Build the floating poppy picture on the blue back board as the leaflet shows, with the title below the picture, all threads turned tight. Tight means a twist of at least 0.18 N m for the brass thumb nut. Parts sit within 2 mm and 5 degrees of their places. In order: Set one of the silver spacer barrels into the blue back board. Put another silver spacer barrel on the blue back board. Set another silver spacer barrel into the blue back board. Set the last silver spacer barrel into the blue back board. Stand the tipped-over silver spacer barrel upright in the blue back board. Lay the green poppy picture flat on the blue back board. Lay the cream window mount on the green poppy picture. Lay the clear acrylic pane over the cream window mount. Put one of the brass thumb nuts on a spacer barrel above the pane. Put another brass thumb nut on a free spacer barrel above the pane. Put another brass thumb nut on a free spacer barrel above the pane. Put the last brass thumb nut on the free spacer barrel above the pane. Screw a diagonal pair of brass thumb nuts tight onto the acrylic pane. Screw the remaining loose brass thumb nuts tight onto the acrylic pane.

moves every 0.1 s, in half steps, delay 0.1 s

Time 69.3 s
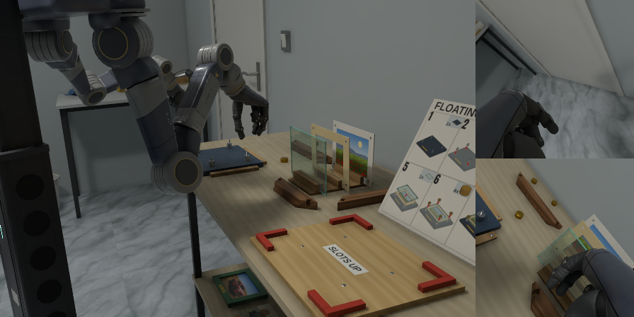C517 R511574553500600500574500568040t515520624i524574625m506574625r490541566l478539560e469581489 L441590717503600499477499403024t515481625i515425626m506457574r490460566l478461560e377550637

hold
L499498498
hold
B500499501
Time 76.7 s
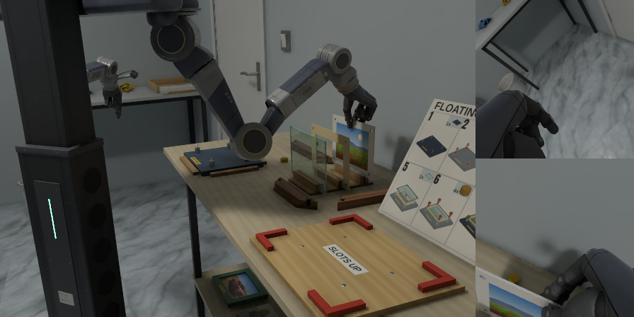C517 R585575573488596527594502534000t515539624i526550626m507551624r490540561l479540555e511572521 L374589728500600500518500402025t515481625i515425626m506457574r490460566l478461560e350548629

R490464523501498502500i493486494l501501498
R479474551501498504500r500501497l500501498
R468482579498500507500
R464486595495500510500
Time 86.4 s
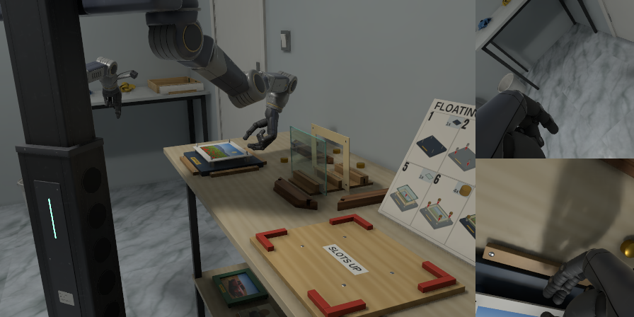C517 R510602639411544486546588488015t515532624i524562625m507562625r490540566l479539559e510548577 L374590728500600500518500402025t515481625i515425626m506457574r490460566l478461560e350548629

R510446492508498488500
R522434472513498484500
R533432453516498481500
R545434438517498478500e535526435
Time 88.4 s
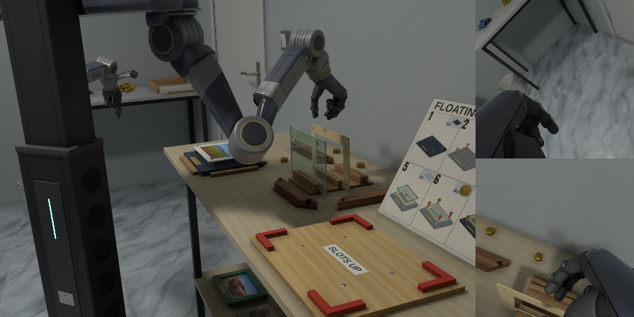C517 R564567567480593531594510533024t515527624i524567625m507567625r490540566l478539560e511566499 L374589728500600500518500402025t515481625i515425626m506457574r490460566l478461560e350548629

R516532479511498485500e440548538
R501528497505500492500e459530528
R498512501
hold
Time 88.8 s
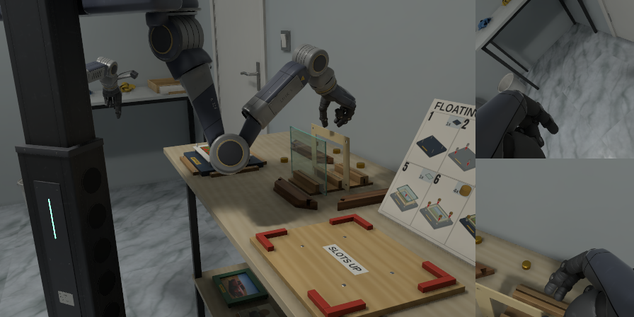C517 R568572563488592537594498534024t515527624i524567625m507567625r490540566l478539560e498576505 L374590728500600500518500402025t515481625i515425626m506457574r490460566l478461560e350548629

hold
hold
hold
hold
R498500501
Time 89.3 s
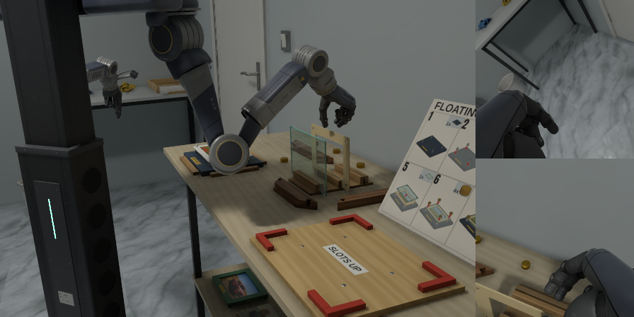C517 R568572563488592537594498534024t515527624i524567625m507567625r490540566l478539560e498576506 L374589728500600500518500402025t515481625i515425626m506457574r490460566l478461560e350548629

hold
hold
hold
R497518503t500504500i500495500m500495500e485510517
R495536508501498497500e471518524
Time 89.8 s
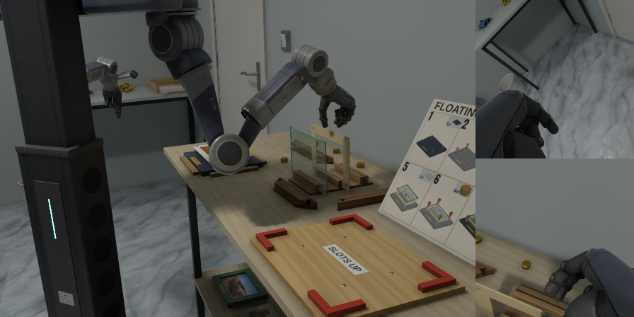C517 R568572563488592537594498534024t515527624i524567625m507567625r490540566l478539560e498576506 L374589728500600500518500402025t515481625i515425626m506457574r490460566l478461560e350548629

R494536511i500495500
R495528508500500500500t500503500i500495500m500495500
R498518505t500503500i500495500m500495500
R499510503i500495500m500495500
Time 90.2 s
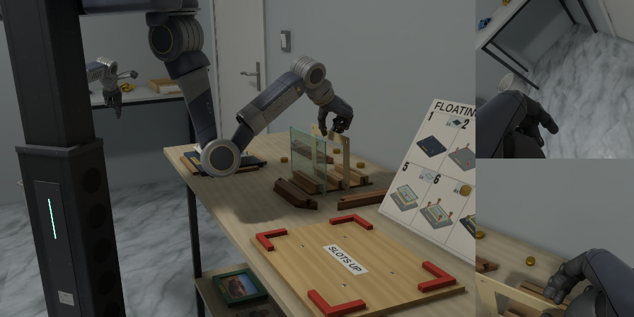C517 R567579565489592537594498535015t515531624i524561625m507561625r490540566l478539560e492579510 L374590728500600500518500402025t515481625i515425626m506457574r490460566l478461560e350548629

R498504501t500503500i500495500m500495500
Rt500503500i500495500m500495500
Rt500503500i500495500m500495500
Rt500503501i500495500m500496500
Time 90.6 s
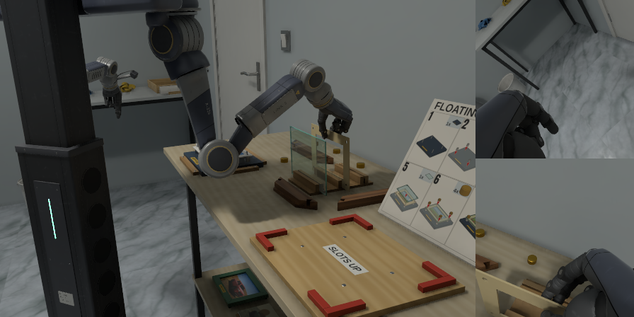C517 R567581566489592537594498535005t515535624i524555626m507555625r490540566l478539560e491580510 L374589728500600500518500402025t515481625i515425626m506457574r490460566l478461560e350548629

Rt500503501
Rt500501500
R499494498t501512495i498494497m499494497r500501499l500501499
R499486498t503523489i496488494m498489493r500500497l501500497
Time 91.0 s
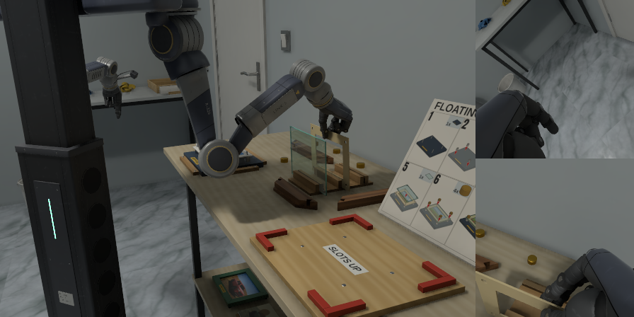C517 R567581566489592537594498535000t515536625i524551626m507552626r490540566l478539560e491580510 L374589728500600500518500402025t515481625i515425626m506457574r490460566l478461560e350548629

R499474498t504531484i495485492m498485491
R499464496t504529486r500500497l501501497
R499460496t504529486r500500497l501501497
R497458503i493488494r500500497
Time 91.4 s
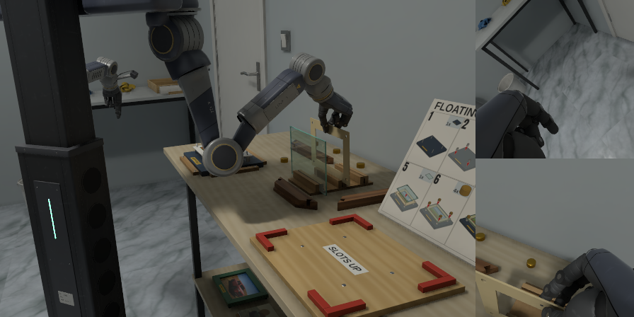C517 R567576566489592537594498534000t515538624i527549625m506549624r490540563l479539557e495578509 L374590728500600500518500402025t515481625i515425626m506457574r490460566l478461560e350548629

R490466523t504530485r500500497l500500498
R480476548499500503500
R471484575498500507500r500501497l500500498
R465488593495500510500e552478523
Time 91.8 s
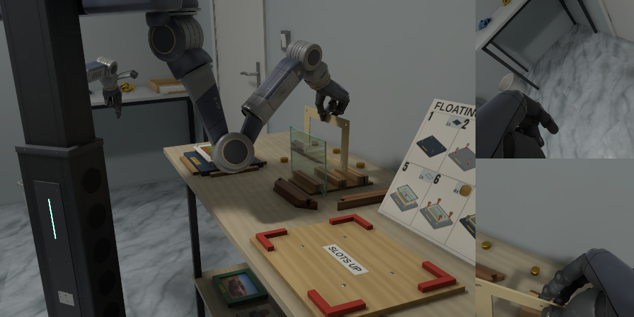C517 R565569572488592537594498534000t515538624i527548624m506550625r490540560l479540554e501576509 L374589728500600500518500402025t515481625i515425626m506457574r490460566l478461560e350548629

R463490598496500512500e559472531
R463490598496500512500i493487494r499501498l500501499
R461490599496500512500
R461490599496500512500
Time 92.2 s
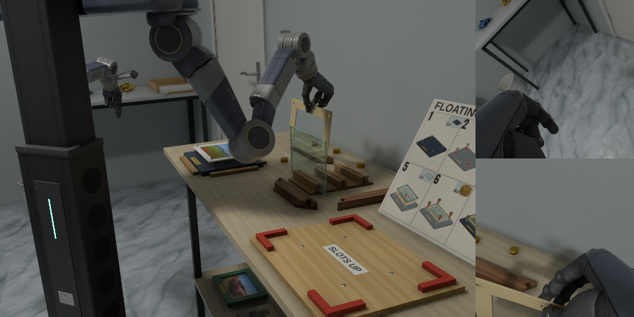C517 R557566593480592534594508534000t515538623i525549625m506550625r490541557l479540552e513570516 L374590728500600500518500402025t515481625i515425626m506457574r490460566l478461560e350548629

R457492596496500517500t505528487i500483492r500502499l500501499
R454496593493500520500e538462571
R447506585490500525500e529464570
R441514574491500531500t502528486e516472569
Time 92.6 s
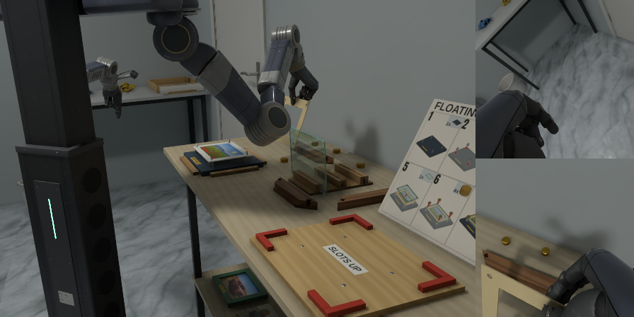C517 R548565615468590530592521534000t516539623i523551625m506549625r490543556l478542551e523563531 L374589728500600500518500402025t515481625i515425626m506457574r490460566l478461560e350548629

R441518557489498534500
R443522541488498535500t502529486i495486494
R444526528488500535500
R446528521488500535500
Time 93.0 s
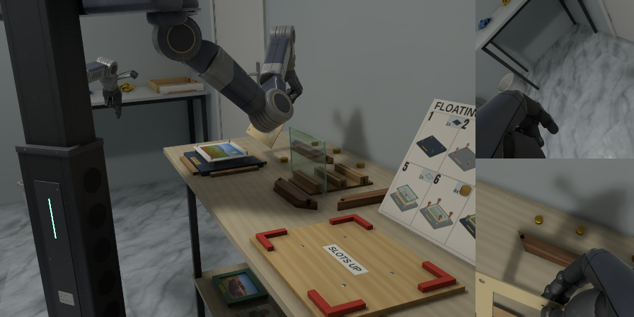C517 R534569629446582521583546532000t516538623i525550625m506550625r490543556l478542551e525558544 L374590728500600500518500402025t515481625i515425626m506457574r490460566l478461560e350548629

R447530514488500535500
R450532510488500535500
R450534509488498537500
R448532505488498537500
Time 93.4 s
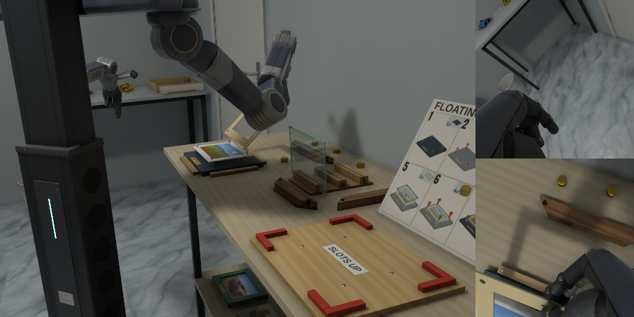C517 R521575633426566514567569526000t516538623i524550625m506550625r490543556l478542551e521559551 L374590728500600500518500402025t515481625i515425626m506457574r490460566l478461560e350548629

R450532504488500535500t501529486i495486493
R448534505488500535500e487504516
R446534506488500535500
R451534506487500533500
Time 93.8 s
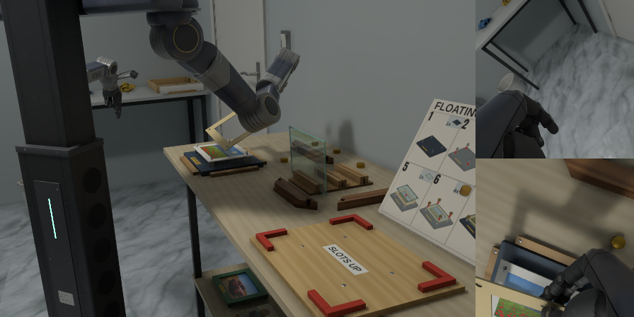C517 R509582634411544508545587519000t516538624i526548625m506550625r490543556l478542551e517561554 L374590728500600500518500402025t515481625i515425626m506457574r490460566l478461560e350548629

R463534504488498530500
R477534500490500525500
R489522498495500515500
R497508497
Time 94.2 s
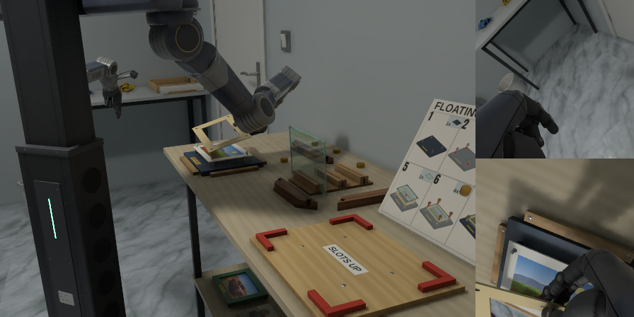C517 R501589635403523505523597511000t515538624i526548625m506551625r490543556l478542551e514562557 L374590728500600500518500402025t515481625i515425626m506457574r490460566l478461560e350548629

R501500497
hold
hold
hold
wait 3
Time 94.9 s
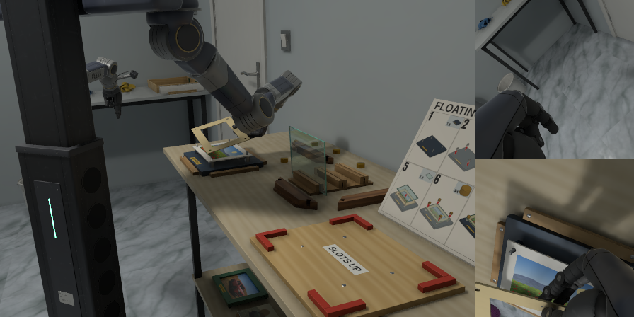C517 R500590635402521505522597510000t515538624i526548625m506551625r490543556l478542551e514562558 L374590728500600500518500402025t515481625i515425626m506457574r490460566l478461560e350548629

hold
R501502497497500499500
R501506497495500498500
R499510498490500497500
R499514498488500496500
R499518498485500495500
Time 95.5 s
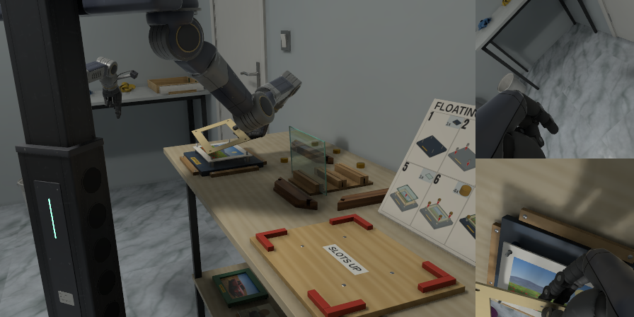C517 R501592635403523504523597506000t515538624i526548625m506551625r490543556l478542551e514561559 L374590728500600500518500402025t515481625i515425626m506457574r490460566l478461560e350548629

R499518498485498495500t503530485i493487493m498485490
R499516498488498496500
R499510498490500495500
Ri496486493m498486491
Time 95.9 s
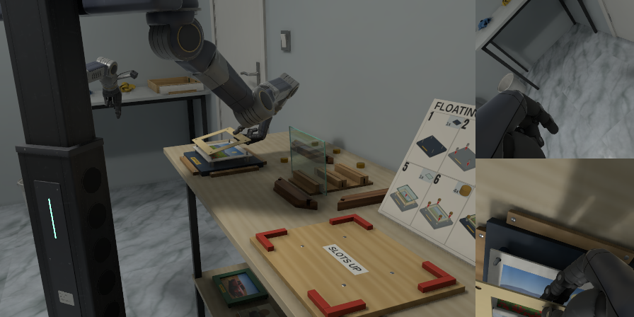C517 R500596636403526500526597496000t515538623i524549625m507550625r490543556l478542551e514559562 L374590728500600500518500402025t515481625i515425626m506457574r490460566l478461560e350548629

R499500496
hold
Rt503529486i499485493m499485491
R501500497
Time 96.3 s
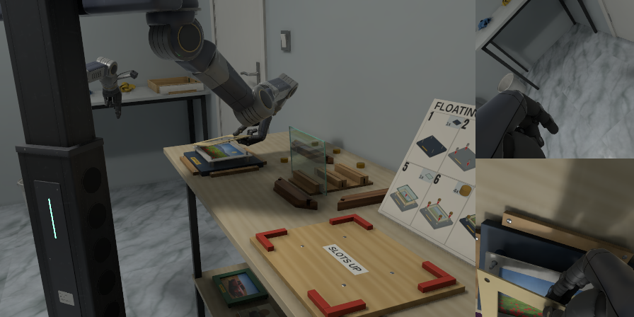C517 R500597635404527500527596493000t514539623i520551625m505550624r490543556l478542551e514558563 L374590728500600500518500402025t515481625i515425626m506457574r490460566l478461560e350548629

R501500497503500501500
R499498498504500500500
R499498496509500501500i495485493m498486491
R499498498513502499500
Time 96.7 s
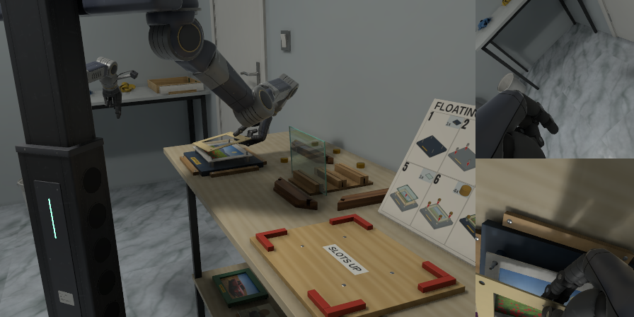C517 R501597635404527500527596495000t515539623i524550625m507550625r490543556l478542551e514559563 L374590728500600500518500402025t515481625i515425626m506457574r490460566l478461560e350548629

R499498498515502499500
R499498498515502501500
R499498498513500501500
R499498498511500500500
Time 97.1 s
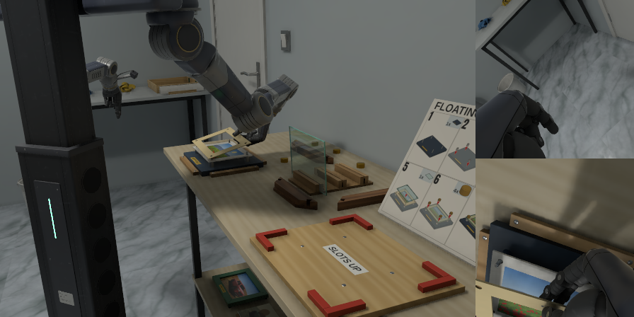C517 R500597636404527504527596505000t515539623i525549625m506551625r490543556l478542551e513562559 L374590728500600500518500402025t515481625i515425626m506457574r490460566l478461560e350548629

hold
hold
R501504497490502497500
R501510497481504496500
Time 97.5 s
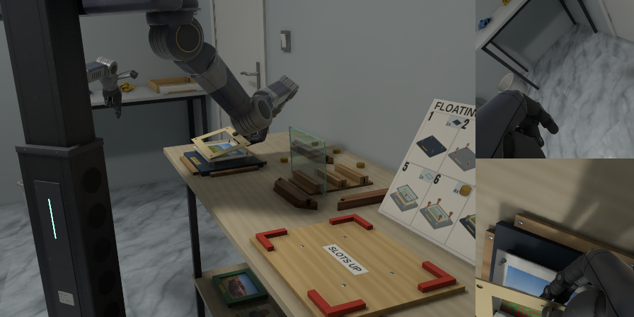C517 R500597636404527505527596509000t515539623i525549625m506550625r490543556l478542551e512564557 L374590728500600500518500402025t515481625i515425626m506457574r490460566l478461560e350548629

R499512498486502497500
R499512498
R499510498
R499508496
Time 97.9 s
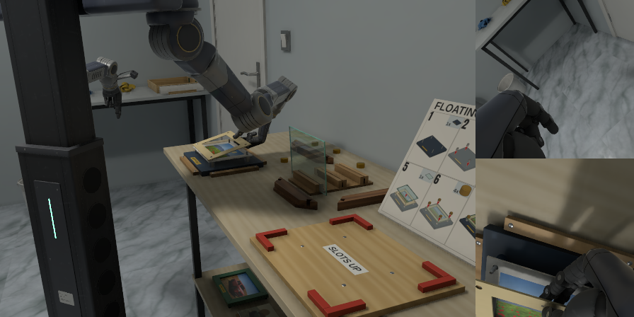C517 R500600636404529504529596500000t515539623i525549625m506551625r490543556l478542551e513562560 L374590728500600500518500402025t515481625i515425626m506457574r490460566l478461560e350548629

R499504496500500496500
R499502498501500491500
R499500498499500487500i494485492m498485491
R499498498499500481500
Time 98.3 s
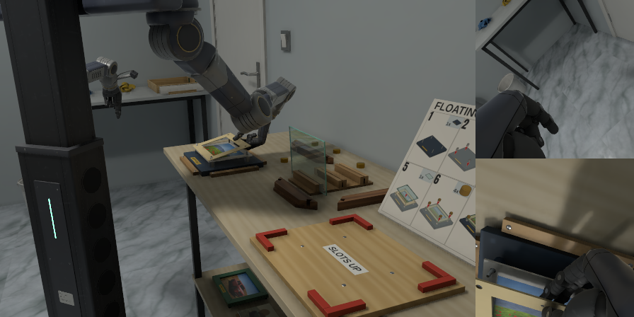C517 R500601636405532504532595500000t515539623i525549625m506550625r490543556l478542551e512562559 L374589728500600500518500402025t515481625i515425626m506457574r490460566l478461560e350548629

R499498498498500479500
R499498498499500481500i498486493m498485491
R499500496499500487500
hold
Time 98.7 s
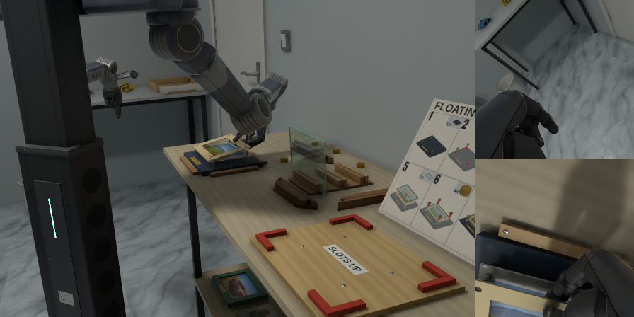C517 R500601636411545504545589499000t514539623i520550625m507551625r490543556l478542551e512563558 L374590728500600500518500402025t515481625i515425626m506457574r490460566l478461560e350548629

Rt504528486i502486494m499483489
R501498497
Rt503521491i500488495m500487492
Rt499508498i492498499m500495498
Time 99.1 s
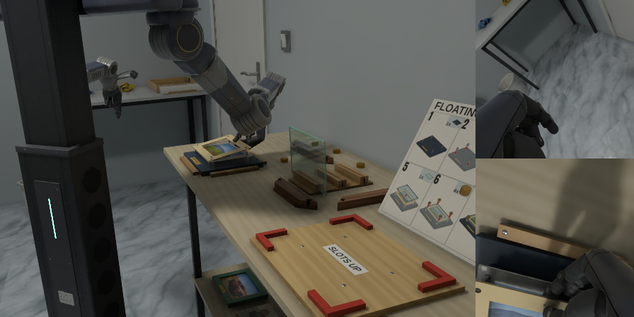C517 R500602636412547504547588498000t515539623i527549625m506551625r490543556l478542551e512563558 L374590728500600500518500402025t515481625i515425626m506457574r490460566l478461560e350548629

R502498499501500497500t498500500i491502500m500501500
R504496500500500496500t499498500i494502500m501502500e508492503
R504496500500500496500t500497499i497503499m500503499e510490503
R506500500500500494500t500496500i499504500m500504500
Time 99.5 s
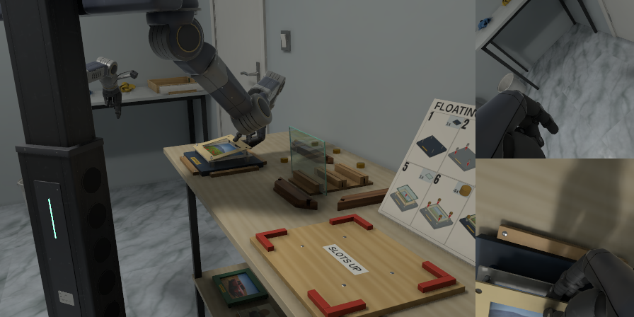C517 R501601636413549504549587499000t513538624i518553626m505553626r490543556l478542551e513563558 L374590728500600500518500402025t515481625i515425626m506457574r490460566l478461560e350548629

R509502501499500492500t501493500i500508500m501508499r500498504l500498504
R511502502499500492500t502495501i504508500m501509500r500499503l500499503
R511504500t502498501i505506500m501509500r500498507l501498506
R511504502501500497500m501506501r500500504
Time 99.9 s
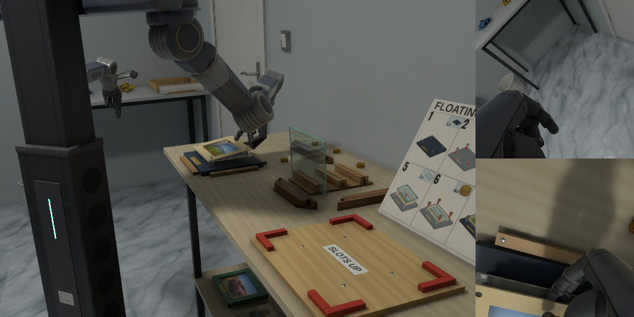C517 R503602637415553503553585498012t513531623i518559625m505559624r490542559l478540554e514561559 L374590728500600500518500402025t515481625i515425626m506457574r490460566l478461560e350548629

R511504502m501505501r500500504l500500503
R514502503i502500500m501505502r500500502l500500502
R517496506r500500502l500500502
R522482507m500499501
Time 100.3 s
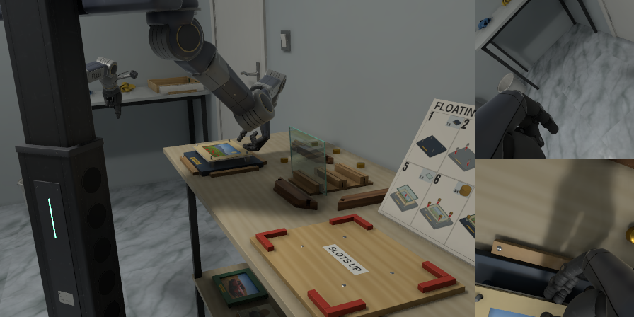C517 R506603638416554504554584498016t515532624i523561625m507564625r490541563l478540558e514560560 L374590728500600500518500402025t515481625i515425626m506457574r490460566l478461560e350548629

R521472505m500497500r500500502
R514478503r500499501
Rr500499501
hold
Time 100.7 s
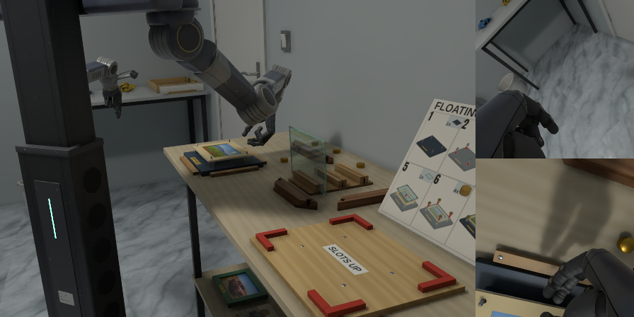C517 R510599639416554504554584498015t515532624i524561625m507563626r490541565l478539559e516557562 L374590728500600500518500402025t515481625i515425626m506457574r490460566l478461560e350548629

hold
R504470494502498495500t500495500i500505500m500505500
R508438488506498487500
R519422467510496481500
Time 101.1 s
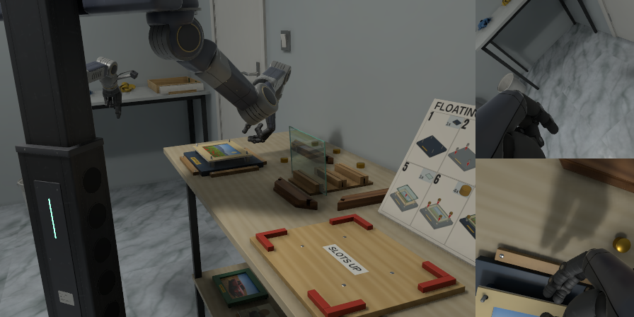C517 R511594639418557504557582500019t515530624i524563625m507564625r490540566l478539559e517557562 L374590728500600500518500402025t515481625i515425626m506457574r490460566l478461560e350548629

R529422442510494477500
R536424426512494474500e534500444
R536428420513494473500e535496440
R538438415513494473500e525502437
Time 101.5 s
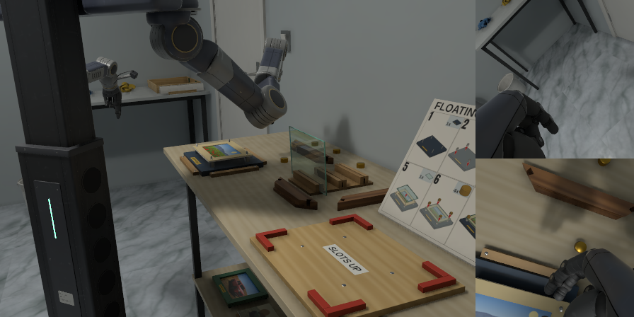C517 R518578626430571507571570509025t515527624i524566625m507567626r490540566l478539559e522557553 L374590728500600500518500402025t515481625i515425626m506457574r490460566l478461560e350548629

R541450411511492472500e518506435
R543462406511492472500e514508424
R544472404511494472500e506510414
R546484401513494473500e489518410
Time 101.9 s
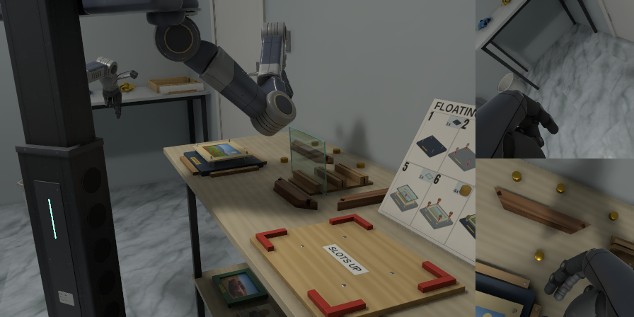C517 R527568607446584511584552518025t515527624i524566625m507567626r490540566l478539559e526559537 L374590728500600500518500402025t515481625i515425626m506457574r490460566l478461560e350548629

R545492399513492473500
R545496399512492474500
R546498401511494472500
R546500401511494472500
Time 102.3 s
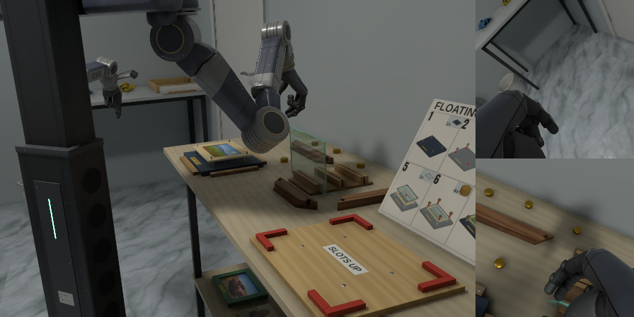C517 R538567585464592517591531526025t515527624i524566625m507567626r490540566l478539559e520565516 L374589728500600500518500402025t515481625i515425626m506457574r490460566l478461560e350548629

R545500399512494474500e422534431
R545500399512494474500e411538457
R541502407512494474500e404548501
R529520437508496477500e407548536
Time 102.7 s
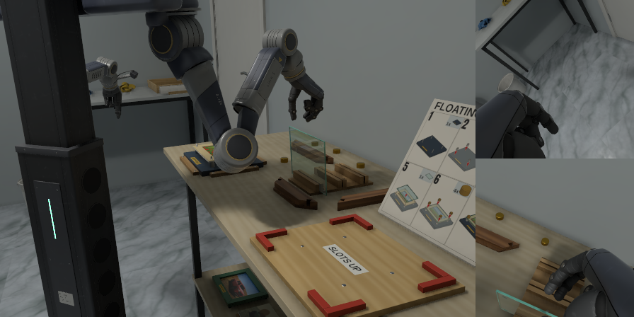C517 R548567564482595525594509532025t515527624i524566625m507567626r490540566l478539559e502573503 L374589728500600500518500402025t515481625i515425626m506457574r490460566l478461560e350548629

R514534469506496483500e418540549
R505524490503498490500
hold
hold
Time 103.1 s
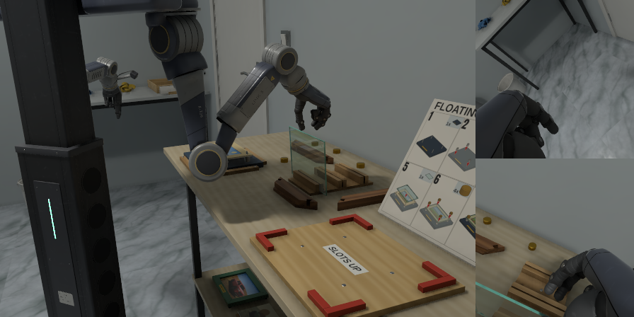C517 R552572558492595529594498534025t515527624i524566625m507567626r490540566l478539559e485581510 L374590728500600500518500402025t515481625i515425626m506457574r490460566l478461560e350548629

R499500496
R497504499t500504500i500497500m500495500
R494520502501500497500t500505500i500496500m500494500
R491534504502500495500t500505500e442518550
